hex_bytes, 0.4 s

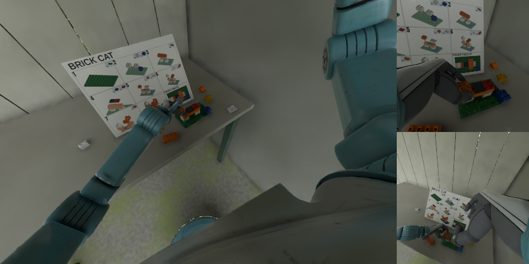R 53 45 401, -45 85 -30, -59 -3 81, 27, tips 16 18 106, 16 76 108, 6 44 74. L -74 419 414, 58 70 42, 63 -5 -77, 15, tips 17 -26 124, 17 -66 125, 7 -45 63. Base. Camera 486, 0 81 58, 100 0 0

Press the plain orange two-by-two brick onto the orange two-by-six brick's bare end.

800800800800800800B738008008008008008008008008007F07EA82E800800800FF2800800800800800800800800800800800800
